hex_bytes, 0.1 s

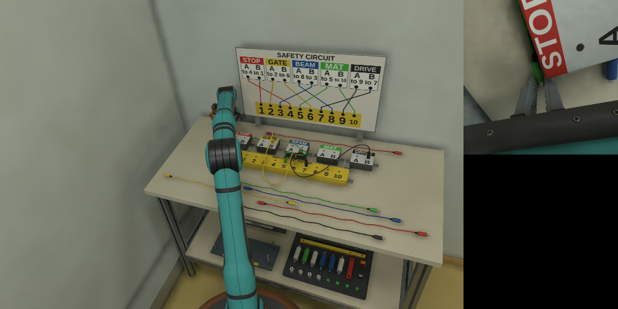R -147 1135 1461, 0 100 -1, -47 0 -88, 13. Base. Camera 1150, -9 66 75, 99 14 0

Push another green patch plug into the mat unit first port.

7917FC7E280D7F381CFFA800800800
